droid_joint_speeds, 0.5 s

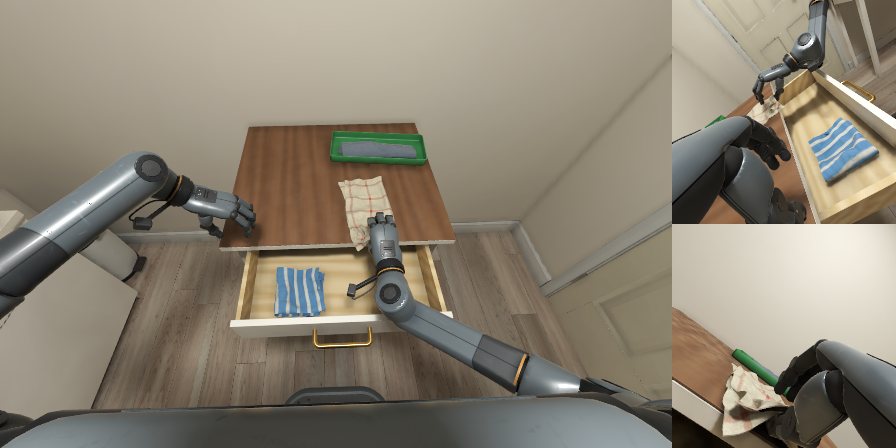R joints 4 37 -54 93 -76 -50 116, 537 -116 835, 74 -1 -68, 68 0 74, 24, tips 17 27 123, 25 66 125, 6 68 125, -14 65 121. L joints 20 64 -27 108 99 -68 -57, 498 234 902, 1 -5 -100, -9 99 -5, 50, tips 17 -14 123, 27 -80 125, 6 -80 124, -16 -80 121. Torso joints 695. Base. Head -2 54. Camera 123 -2 1440, 59 -2 -81, -3 -100 0

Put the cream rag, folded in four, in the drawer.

[-0.02, 0.00, -0.01, -0.01, -0.03, -0.01, 0.03, 0.93, 0.000, 0.012, 0.000, -0.003, -0.018, 0.001, 0.000, -0.016, 0.000, 0.003, -0.017, 0.000, 0.00, 0.00, 0.00, 0.00, 0.00, 0.00, 0.00, 0.48, 0.000, 0.000, 0.000, 0.000, 0.000, 0.000, 0.000, 0.000, 0.000, 0.000, 0.000, 0.000, 0.000, 0.000, 0.000, 0.000, 0.00, 0.00]
